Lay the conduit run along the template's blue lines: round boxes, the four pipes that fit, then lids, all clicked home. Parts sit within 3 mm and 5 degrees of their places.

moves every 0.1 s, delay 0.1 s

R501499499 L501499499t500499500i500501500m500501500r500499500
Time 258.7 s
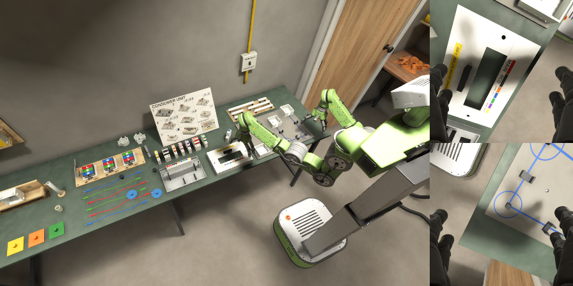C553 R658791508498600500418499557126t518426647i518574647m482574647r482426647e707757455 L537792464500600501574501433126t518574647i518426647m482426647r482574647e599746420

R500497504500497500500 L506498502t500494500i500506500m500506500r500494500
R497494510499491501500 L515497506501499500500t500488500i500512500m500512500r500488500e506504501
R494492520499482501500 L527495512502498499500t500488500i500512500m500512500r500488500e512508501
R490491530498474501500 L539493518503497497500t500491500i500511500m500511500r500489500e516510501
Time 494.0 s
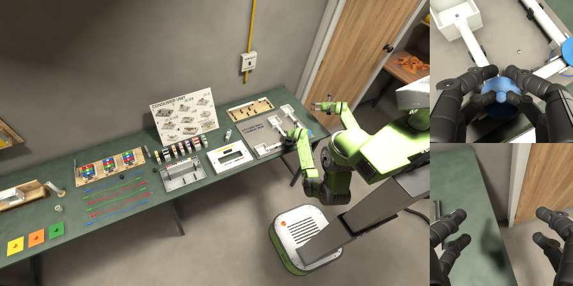C553 R682796558490564576599500513084t518450647i518550647m482550647r482450647e709764438 L622808500506578562599500490008t518512647i518488647m482488645r482513645e623769385

hold
Lt500503500i500496500m500529485r500471486
L501513502t500509500i500490500m500523487r500477488
L500509501t500511500i500488500m500519489r500482490
L500504500t500509500m500517490r500484491
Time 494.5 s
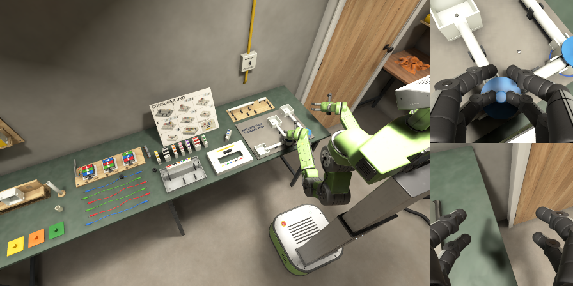C553 R682796558490564576599500513084t518450647i518550647m482550647r482450647e709764438 L622808500506578562599500490014t518515647i518485647m482487645r482512645e623769385

L500498499m500515492r500486492
L500486498m500513493r500488494
L500473497m500511494r500490495
L498459495501499500500t500506500i500494500m500503497r500498497
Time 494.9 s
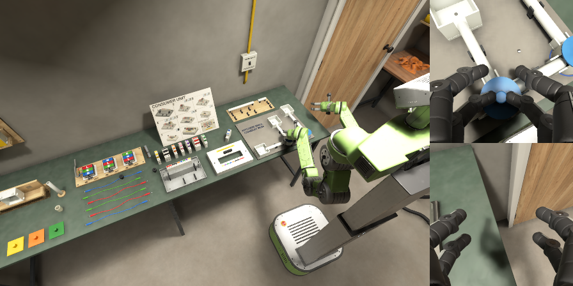C553 R682797560490565576599500513084t518450647i518550647m482550647r482450647e709764438 L622807500506579561599500490032t518524647i518476647m482487644r482513644e623768385

L497457490500498500500t500511500i500488500m500479505r500520504
L496454491500498500500t500516500i500484500m500468507r500531506
L495456492499498501500t500514500i500485500m500468505r500531505
L495461493499498500500m500478502r500521502
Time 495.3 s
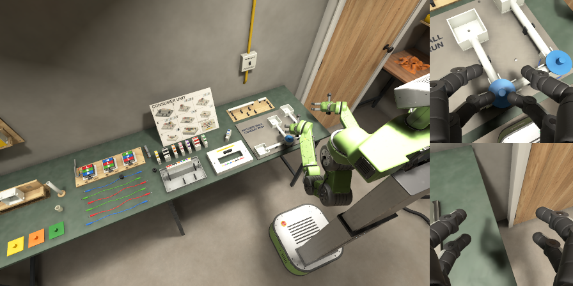C553 R682797559490565576599500513084t518450647i518550647m482550647r482450647e709764438 L621788497505578562600500492051t518534647i518467647m482479645r482522644e623764385

L496466494
L497476494499499500500
L499486496
L500493498
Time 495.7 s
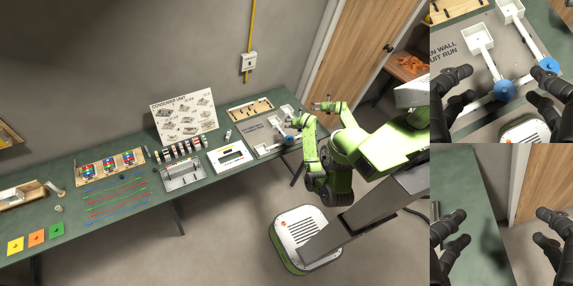C553 R682797559490565576599500513084t518450647i518550647m482550647r482450647e709764438 L619774494504579561600500494069t518543647i518457647m482458647r482542646e622759387

hold
hold
L500500499
hold
hold
